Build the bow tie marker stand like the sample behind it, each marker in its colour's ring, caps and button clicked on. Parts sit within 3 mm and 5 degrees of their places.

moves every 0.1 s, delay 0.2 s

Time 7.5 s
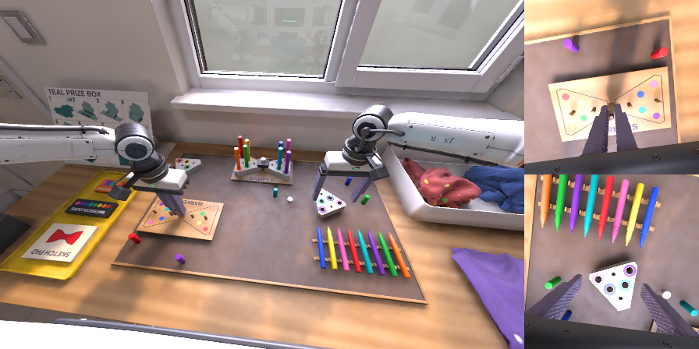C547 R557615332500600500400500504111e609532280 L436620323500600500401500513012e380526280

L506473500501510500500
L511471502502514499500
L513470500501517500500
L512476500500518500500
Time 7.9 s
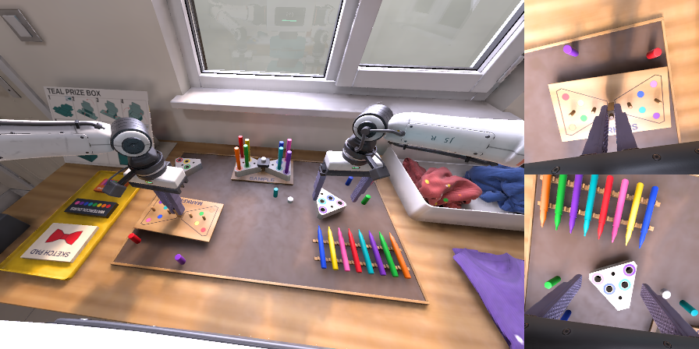C547 R558615332500600500400500504111e610532280 L436616322500600499402500520012e380524279

L512482499501518500500e507491505
L512487498501518500500e506494505
L513487498501518500500e507495506
L513488499500517499500e507495506
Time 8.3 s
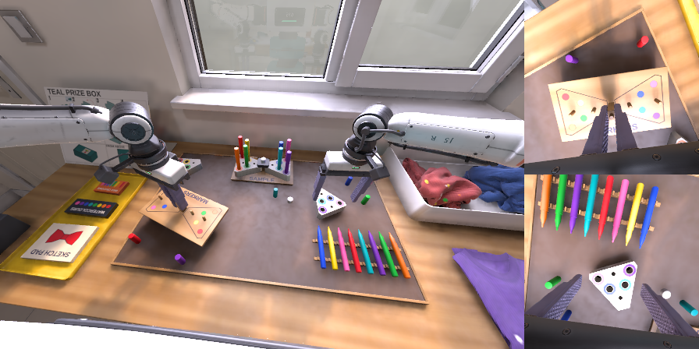C547 R558615332500600500400500504111e609532280 L441609322500600499411500546012e382521281

L513490498500517500500e507496506
L513490498501517500500e509496507
L513490498501517500500e509496507
L514490498500517499500e509496507
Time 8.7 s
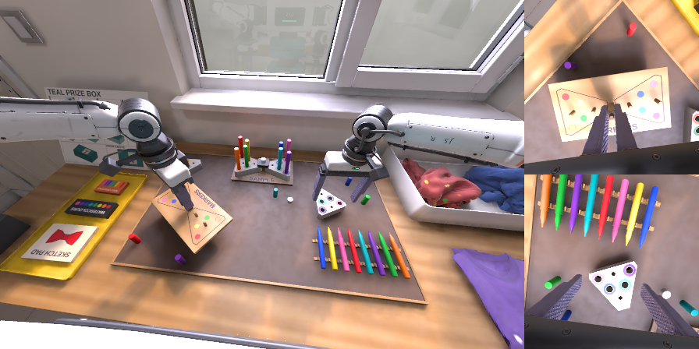C547 R558615332500600500400500504111e609532280 L447607321500600499427500569012e385520283

L513491497500518500500e509497507
L513492497501518500500e510496507
L514492498501518500500e510495507
L514492498500517499500e510498507
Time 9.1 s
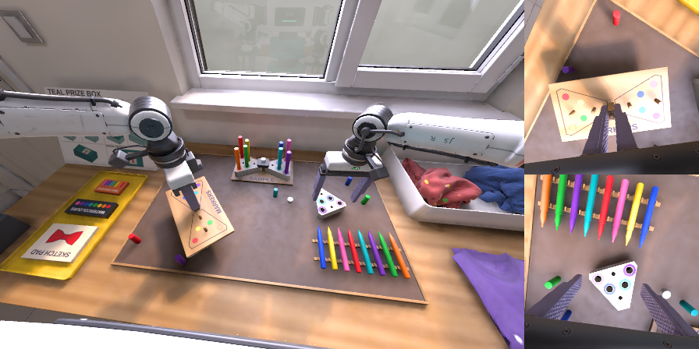C547 R558615332500600500400500504111e609532280 L452606320500600499449500586012e388520287

L513492498500517500500e510498507
L513492498501517500500e509497506
L514492498501518500500e511497507
L514493497500518499500e510497506
